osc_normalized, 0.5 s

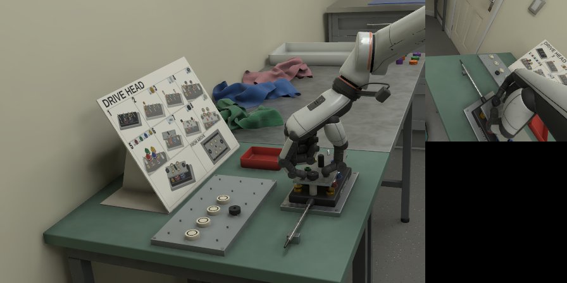R 412 -278 68, 0 -1 -100, 98 19 -1, 16, tips 24 40 155, 24 93 157, 9 62 105, -14 57 94, -31 55 85. Base. Camera 444 875 599, 15 -93 -35, -99 -12 -9

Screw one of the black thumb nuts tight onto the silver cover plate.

[0.007, 0.003, 0.001, 0.001, -0.006, 0.507, 0.77, 0.000, 0.000, 0.000, 0.000, 0.000, 0.000, 0.000, 0.000, 0.000, 0.000, 0.000, 0.000, 0.000, 0.000, 0.000, 0.000, 0.000, 0.000]
